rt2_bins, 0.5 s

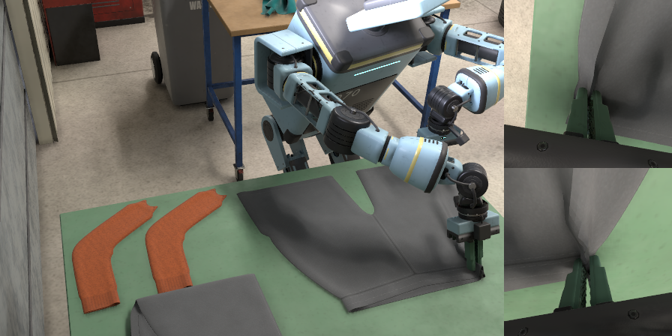R 737 -148 18, 36 -9 -93, 23 97 0, 7. L 387 61 15, 2 0 -100, -23 -97 0, 4. Base. Camera 1395 -1161 1091, -69 42 -59, 52 85 0

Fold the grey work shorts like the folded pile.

0 128 128 137 127 126 128 240 128 126 147 130 131 128 255 128 128 128
